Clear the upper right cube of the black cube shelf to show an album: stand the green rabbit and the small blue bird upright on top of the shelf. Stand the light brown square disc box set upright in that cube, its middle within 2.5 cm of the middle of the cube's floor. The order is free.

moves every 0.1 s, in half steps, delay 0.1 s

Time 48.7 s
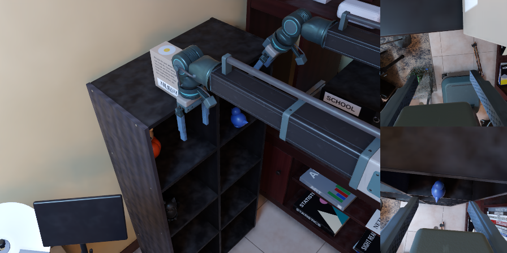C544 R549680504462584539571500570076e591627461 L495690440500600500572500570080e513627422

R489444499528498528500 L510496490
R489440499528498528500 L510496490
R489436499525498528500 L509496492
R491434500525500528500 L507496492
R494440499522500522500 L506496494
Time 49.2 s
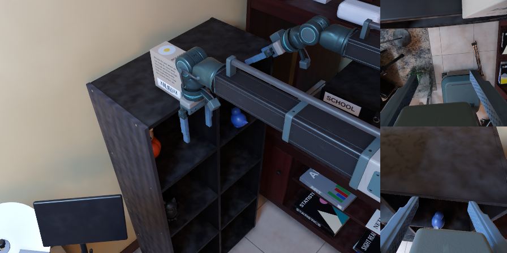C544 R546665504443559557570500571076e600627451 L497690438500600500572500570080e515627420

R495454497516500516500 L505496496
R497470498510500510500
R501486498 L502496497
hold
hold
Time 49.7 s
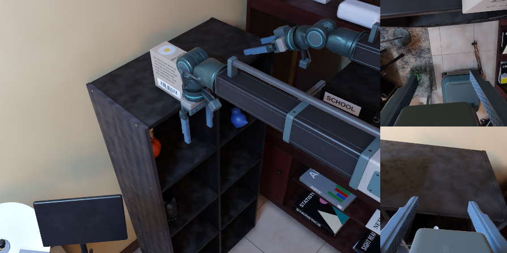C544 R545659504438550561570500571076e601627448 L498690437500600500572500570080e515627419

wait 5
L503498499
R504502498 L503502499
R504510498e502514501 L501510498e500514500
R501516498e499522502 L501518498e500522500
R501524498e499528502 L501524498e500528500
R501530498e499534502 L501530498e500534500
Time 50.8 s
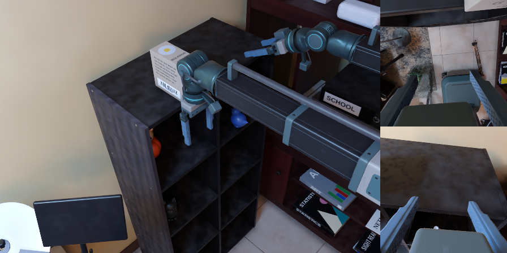C544 R545662504438549561570500571076e602632448 L498694437500600500572500570080e515632420

R501538498e499538502 L501538498e500538500
R501542498e499542502 L501542498e500542500
R501548498e498544503 L503548499e502544501
R504552498e497544505 L503552499e502544501
R504548498e498544503 L501552498e500544500
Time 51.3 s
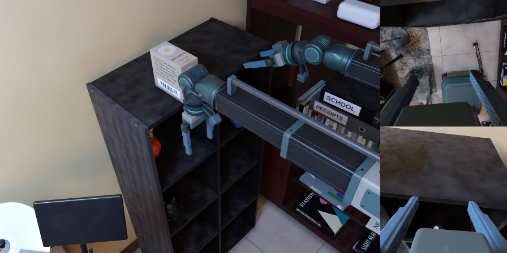C544 R545674504439551561570500571076e601644448 L498705437500600500572500570080e515644420

R501546498e499542502 L501552498e500542500
R501546498e498544503 L501554498e500544500
R501546498e499544502 L503552499e503544499
R501544498e499544502 L503552499e501544498
R501542498e499542502 L501552498e501542498
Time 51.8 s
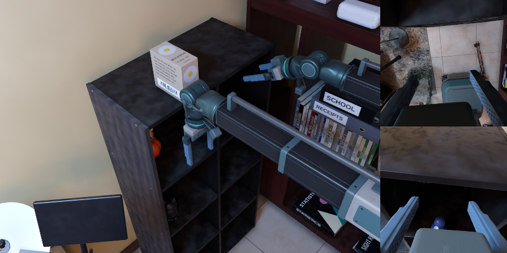C544 R545687504439551560570500571076e601656448 L498718437500600500572500570080e515656420

R503544499e499542502 L501552498e501542498
R503546499e499544502 L501552498e501544498
R501546498e499544502 L501552498e501544498
R501546498e499542502 L501552498e501542498
R502546497e499542502 L501552498e503542499
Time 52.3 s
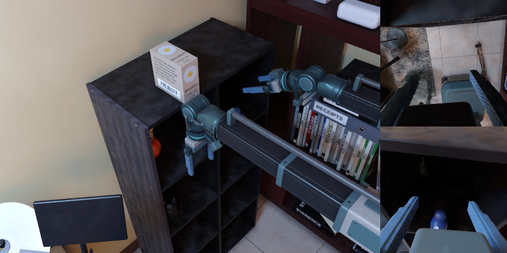C544 R545700504439551560570500571076e601669448 L497730437500600500572500570080e515669420

R502546497e499542502 L503554499e503542499
R501546498e499544502 L503554499e503544499
R503546499e498542503 L501554498e501542498
R503546499e499542502 L501554498e501542498
R501546498e499542502 L501554498e501542498
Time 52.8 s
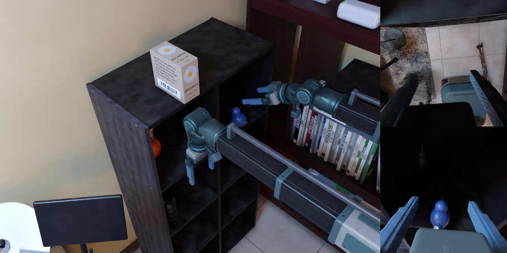C544 R545712504439551560570500571076e601681448 L497743437500600500572500570080e515681420

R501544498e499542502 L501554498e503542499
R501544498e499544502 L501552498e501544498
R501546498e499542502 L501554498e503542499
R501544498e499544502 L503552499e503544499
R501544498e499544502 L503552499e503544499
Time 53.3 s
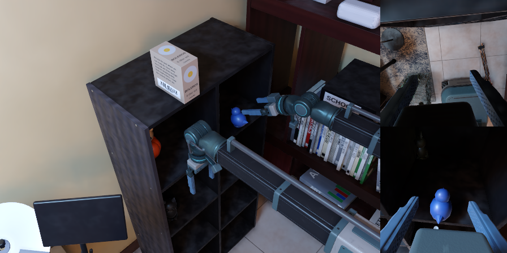C544 R545725504439551560570500571076e601694448 L497755437500600500572500570080e515694420

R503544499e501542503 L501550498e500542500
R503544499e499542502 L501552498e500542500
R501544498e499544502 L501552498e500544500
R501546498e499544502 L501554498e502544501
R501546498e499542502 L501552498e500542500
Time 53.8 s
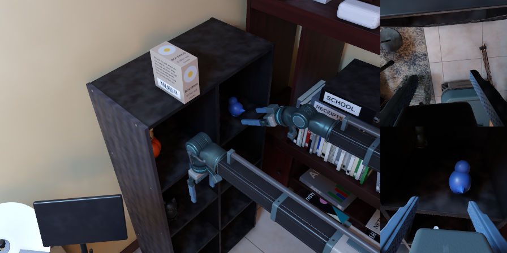C544 R545737504439551561570500571076e601706448 L498768437500600500572500570080e515706420

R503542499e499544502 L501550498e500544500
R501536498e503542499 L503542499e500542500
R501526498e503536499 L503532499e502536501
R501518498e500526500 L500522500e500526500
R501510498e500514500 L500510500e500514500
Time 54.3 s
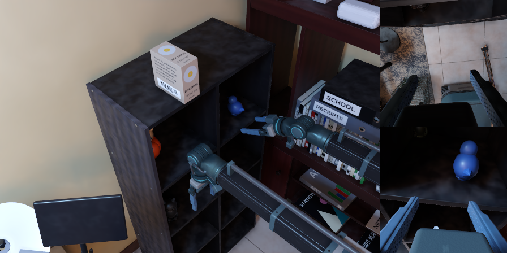C544 R545747504438549561570500571076e602717448 L498779437500600500572500570080e515717420

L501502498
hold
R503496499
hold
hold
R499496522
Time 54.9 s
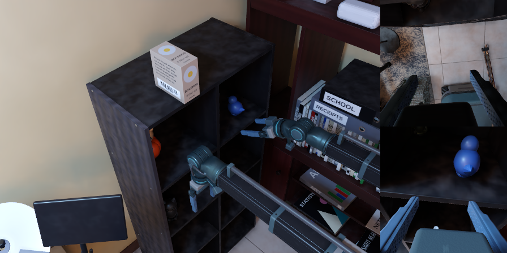C544 R545749504438550561570500571076e602717448 L498780437500600500572500570080e515717420

R497496546
R494496559
R494496559
R496496551
R498496536
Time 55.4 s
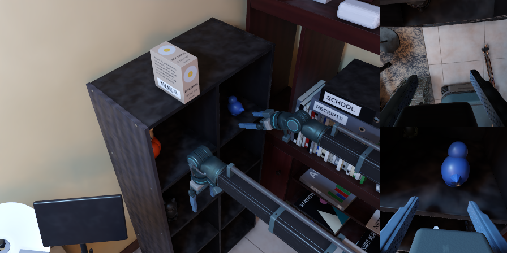C544 R543749517438550561570500571076e599717461 L498780437500600500572500570080e515717420

R500496516502502501500
hold
hold
R501496498
R497496501
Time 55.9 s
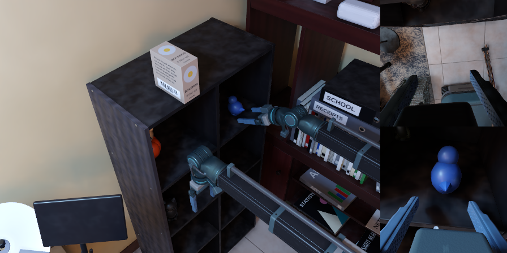C544 R543748521439549562571500571076e598717463 L498780437500600500572500570080e515717420

R483496518
R466498536500502500500
R458498545
R456496544
R466496536
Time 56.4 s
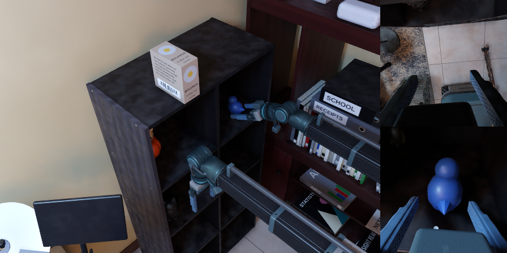C544 R534749530439550562572500570076e589717472 L498780437500600500572500570080e515717420

R474496525
R489496512
hold
R503494499499500502493
hold
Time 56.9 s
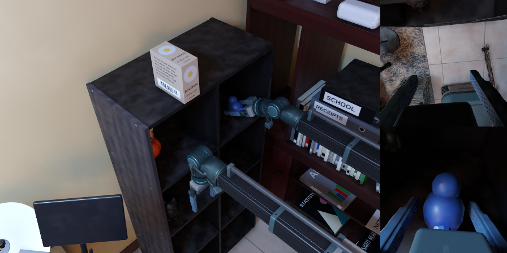C544 R531749534439549562572500570076e586717476 L498780437500600500572500570080e515717420

R501496498
R501496498501500498493
R501496498501500498493
R501496498500500500493
R501496498500500500493
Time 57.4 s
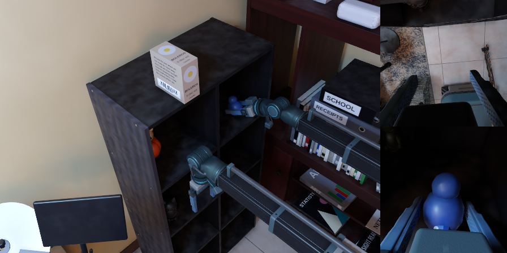C544 R531749534439550562572500570058e586717476 L498780437500600500572500570080e515717420

R501496498500500500493
R501496498500500500493
hold
R501492498502500501493
R504476498507500508500
R506462494513500514500
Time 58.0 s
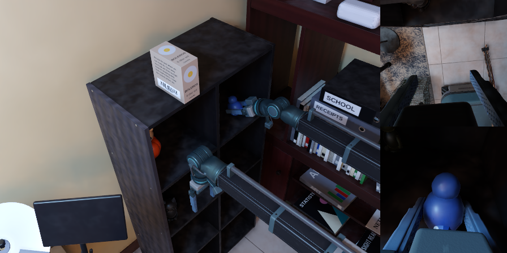C544 R531748534439548563571500570054e586717475 L498780437500600500572500570080e515717420

R505470496
hold
R501494498502500501500
hold
R506496494 L499496497
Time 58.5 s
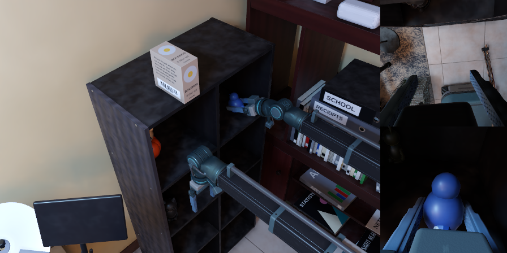C544 R531744533436542565571500570054e588717473 L498780437500600500572500570080e515717420

R521496480 L494496490502498501500
R540496458 L485496478502496501500
R558496439 L474496460500492500500
R567496430 L464496447500490500500
R567496430 L457496439499488502500
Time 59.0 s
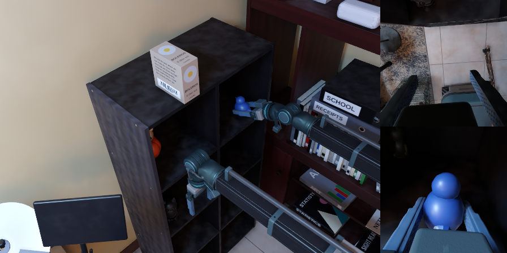C544 R541744523436541565571500570054e599717461 L493780431500600500569500573080e511717412

R563498434 L453498434499486502500
R549498450 L455498438500488500500
R533498466 L459496442500490500500
R517498482 L470496455500492500500
L482496471500494500500
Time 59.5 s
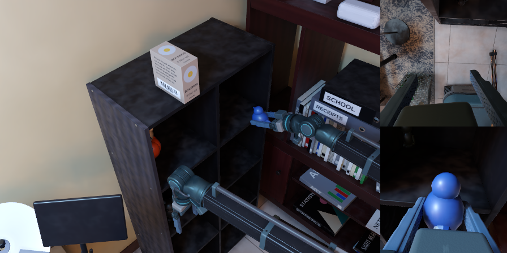C544 R554744509436541565572500570054e611717449 L481780415500600500560500580080e501717399

L492496486
R502496501
hold
hold
hold
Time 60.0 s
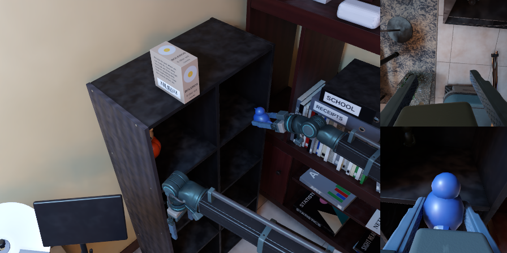C544 R554744509436541565571500570054e611717450 L479780412500600500559500581080e500717398

hold
R501496498 L501494498
R501490498e498492499 L501488498e499492502
R501480498e498484499 L501480498e499484502
R501472498e498476499 L503472499e499476502
R501466498e498468499 L502464501e499468502
R503458499e498462499 L500456500e499462502
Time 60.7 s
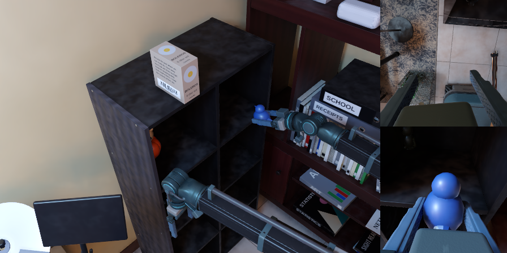C544 R554739509436542565572500570054e611712449 L479775412500600500559500581080e500712398

R503450499e501458498 L501450498e499458502
R503444499e501458498 L501444498e500458500
R501440498e502456497 L501440498e499456502
R501444498e499458497 L501440498e499458502
R501446498e498458499 L503440499e499458502
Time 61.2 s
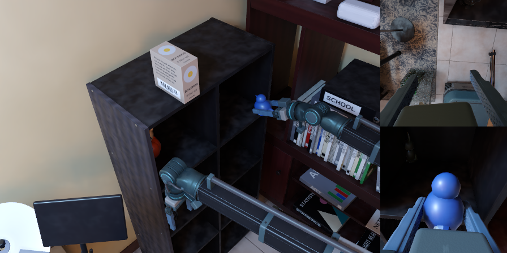C544 R554725509436540566572500570054e611700449 L479763412500600500559500581080e500700398

R503448499e498456499 L503440499e499456502
R503448499e500458500 L501438498e499458502
R503448499e498458499 L501438498e499458502
R501446498e498456499 L501438498e499456502
R501448498e498458499 L503438499e499458502
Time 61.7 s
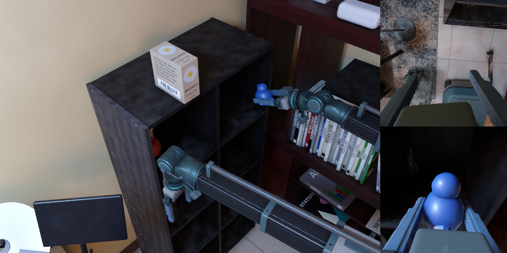C544 R554713509436540566572500570054e611687449 L479750412500600500559500581080e500687398

R501448498e498456499 L501438498e499456502
R503446499e498456499 L501438498e499456502
R503446499e498456499 L501438498e499456502
R503450499e498456499 L503440499e499456502
R501448498e498456499 L503438499e499456502
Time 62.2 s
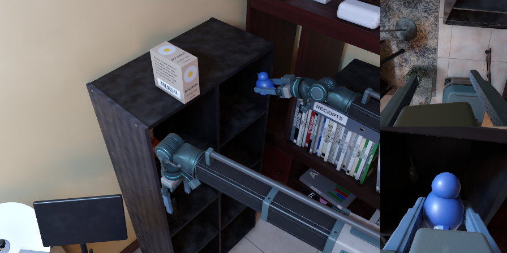C544 R554700509436540566572500570054e611675449 L479738412500600500559500581080e500675398

R501446498e498458499 L500438500e499458502
R502448497e498456499 L501440498e499456502
R503450499e498456499 L501440498e499456502
R503448499e498456499 L503438499e499456502
R503446499e498458499 L503440499e499458502
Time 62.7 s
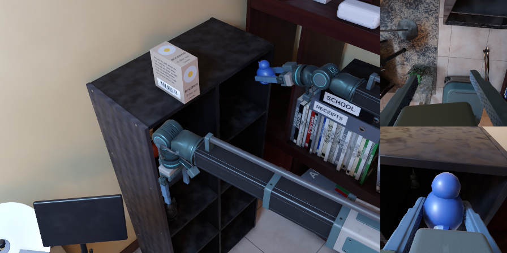C544 R554688509436540566572500570054e611662449 L479725412500600500559500581080e500662398

R501448498e498456499 L501440498e499456502
R501446498e498456499 L501438498e499456502
R501448498e498456499 L501440498e499456502
R504448498e498456499 L503440499e499456502
R504450498e498456499 L503442499e499456502
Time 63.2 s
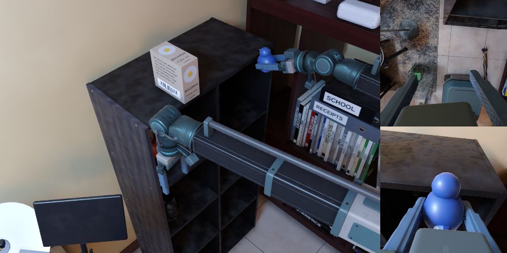C544 R554675509436540566572500570054e611650449 L479713412500600500559500581080e500650398

R503454499e497456501 L501446498e499456502
R501462498e495458504 L501454498e499458502
R501470498e496470502 L501466498e499470502
R503480499e497482501 L503478499e499482502
R503488499e497492501 L503488499e499492502
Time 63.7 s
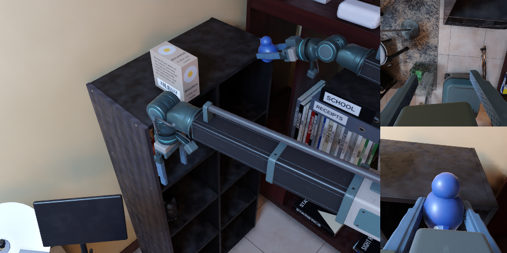C544 R554667509436542565572500570054e611640449 L479703412500600500559500581080e500640398

hold
hold
R500498500
R485498514
R468498532500500500500
R452500548
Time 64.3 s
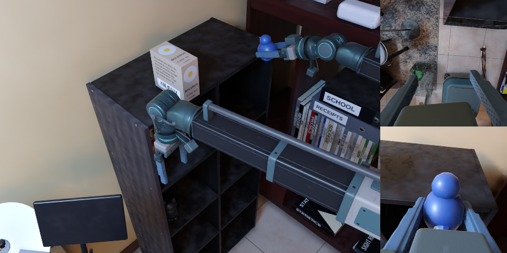C544 R552667512436542565572500570054e607640453 L479703412500600500559500581080e500640398

R445500556498500499500
R441500559
R441500559498502499500
R453508549496502495500
R470514533495500493500
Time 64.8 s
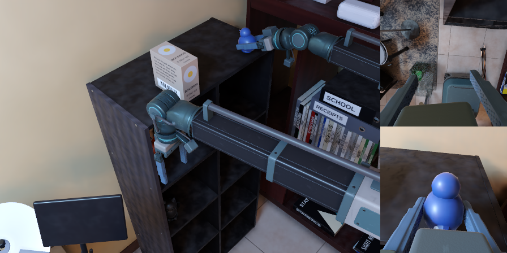C544 R536668528438544565572500569054e591640469 L479703412500600500559500581080e500640398

R484516516492500493500
R495512504494500494500
R503506499498500496500
hold
hold
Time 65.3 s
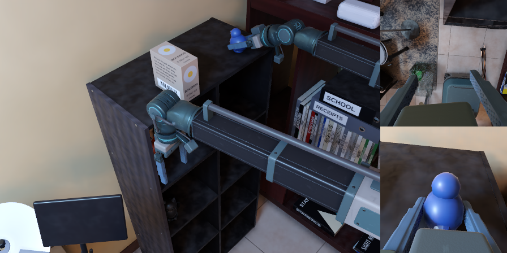C544 R532672531440550563572500569054e587640473 L479703412500600500559500581080e500640398

R503496499500500500500
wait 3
R501496498500500500521
hold
L501496498
hold
hold
R503496499
R505496499
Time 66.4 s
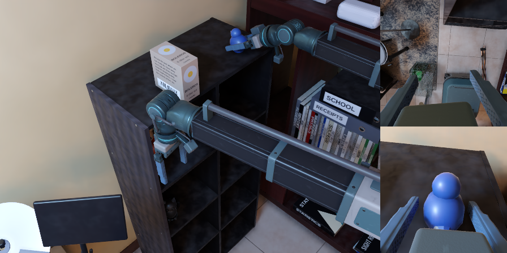C544 R532672532440550563572500569075e587640473 L479703412500600500559500581080e500640398

R524498479
R546498452498498499493
R559484430504492505500
R554466418510486510500
R536452421513482517500
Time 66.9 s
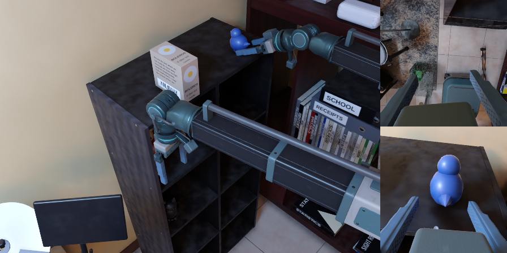C544 R543669518435546561568500573068e600640461 L479703412500600500559500581080e500640398

R520444429516480521493
R513448445515482518500
R510460462511488513493
R505476480507494508500
R502488492502496504493
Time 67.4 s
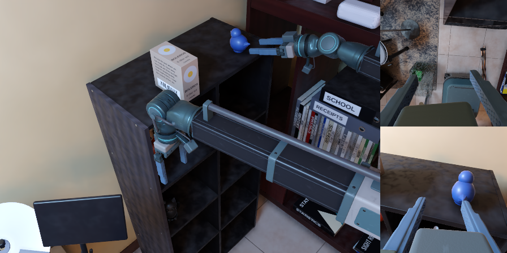C544 R546659505422529555558500582054e611640451 L479703412500600500559500581080e500640398

hold
R503496499500500500493
hold
R501496498500500500493
hold
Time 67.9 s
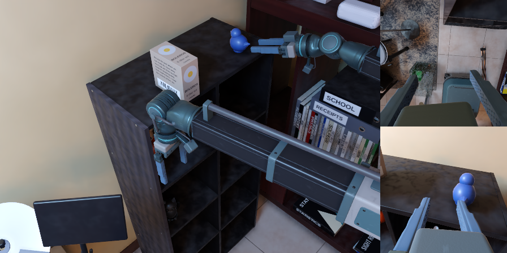C544 R546658505421529555557500582033e612640451 L479703412500600500559500581080e500640398

R503500499500500500493 L503500499
R504506498e500510500 L503506499e499510502
R504516498500500500496e500518500 L501516498e499518502
R501524498e498528499 L501524498e499528502
R501532498e497536501 L501532498e499536502
